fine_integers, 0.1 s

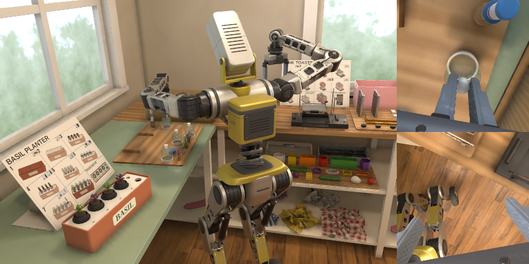R 281 -350 1117, 0 0 -100, 0 -100 0, 110. L 590 164 910, 0 0 -100, 81 -58 0, 16. Base. Camera -1215 692 1583, 86 -34 -39, -39 -92 -6
28132,-34996,111663,-31399,5,-8,11000,58983,16408,91005,-27900,-14339,-7,1621,0,0,0

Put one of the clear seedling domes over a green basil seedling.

28118,-34992,111671,-31400,5,-10,11000,57743,17747,92407,-27961,-14224,-12,40,-11,4,1
